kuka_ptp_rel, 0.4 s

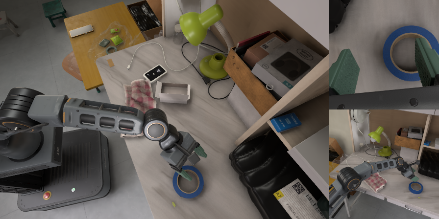R joints 16 48 56 140 -40 57, 722 -264 101, 49 -56 -66, -76 -65 -1, 75. Torso joints 274. Camera 625 -356 692, 7 45 -89, 98 -21 -2

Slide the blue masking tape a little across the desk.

PTP_REL {A1 -0.31, A2 -1.21, A3 0.70, A4 0.09, A5 -0.70, A6 -0.22}
GRIP(94.0)
